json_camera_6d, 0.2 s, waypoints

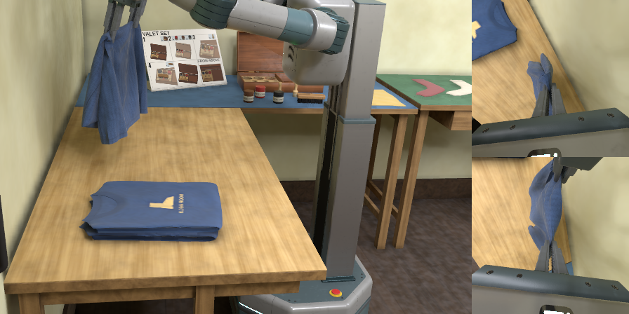R -337 -440 1808, -34 85 40, -91 -40 8, 7. L -385 -360 1668, -31 87 39, -92 -37 10, 8. Base. Camera 710, 5 -93 -37
{"right": {"position": [-0.337, -0.440, 1.808], "rotation": [-0.226, 0.335, -0.915, -0.911, -0.404, 0.077], "gripper": 0.007}, "left": {"position": [-0.385, -0.360, 1.668], "rotation": [-0.228, 0.329, -0.916, -0.923, -0.373, 0.095], "gripper": 0.008}, "base": [0.000, 0.000, 0.000]}

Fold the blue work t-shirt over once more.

{"right": {"position": [-0.293, -0.434, 1.797], "rotation": [-0.364, 0.322, -0.874, -0.890, -0.397, 0.224], "gripper": 0.005}, "left": {"position": [-0.362, -0.358, 1.662], "rotation": [-0.366, 0.317, -0.875, -0.899, -0.365, 0.244], "gripper": 0.007}, "base": [0.000, 0.000, 0.000]}
